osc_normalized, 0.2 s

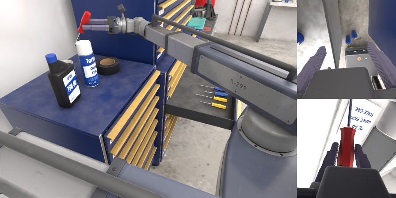R 774 -411 627, 78 61 10, -57 77 -30, 30. L 793 169 366, 0 0 -100, 0 -100 0, 80. Camera 220 242 849, 29 -74 -61, -93 -37 0

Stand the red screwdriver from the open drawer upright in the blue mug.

[0.213, 0.134, -0.067, 0.112, 0.212, 0.214, 1.00, 0.002, 0.000, -0.001, 0.000, 0.000, 0.000, -1.00]
